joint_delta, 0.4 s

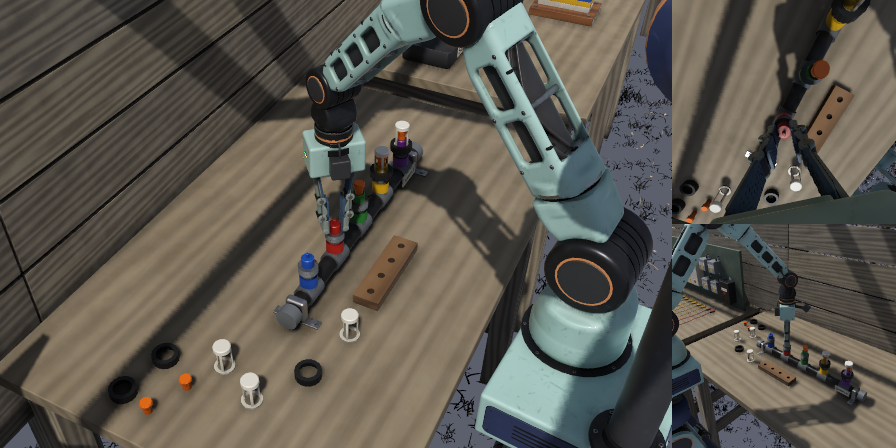R joints 2 31 -13 107 10 43 22, 496 -104 118, 1 0 -100, -69 -73 0, 21. Torso joints 416. Base. Camera -74 765 1004, 41 -63 -65, -84 -54 -1

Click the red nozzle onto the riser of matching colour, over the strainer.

R500500500500500500500511 B500500500
